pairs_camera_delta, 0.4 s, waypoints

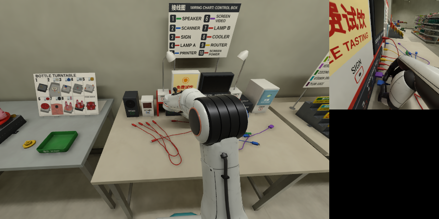R 189 41 920, 7 36 93, 99 4 -9, 3, tips 23 48 155, 26 81 157, 9 64 89, -14 62 79, -31 60 72. Base. Head -3 37. Camera 622, 0 -80 -60

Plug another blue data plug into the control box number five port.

position x=-1 y=-5 z=+7 rotation rx=+0.0 ry=+0.3 rz=-0.3 grip=-3 thumb thumb_x=+2 thumb_y=+10 thumb_z=-4 index index_x=+2 index_y=-10 index_z=-5 middle middle_x=+0 middle_y=+1 middle_z=-1 ring ring_x=+0 ring_y=-1 ring_z=+1 little little_x=+1 little_y=+0 little_z=+1 | base forward=+0 left=+0 turn_left=+0.0
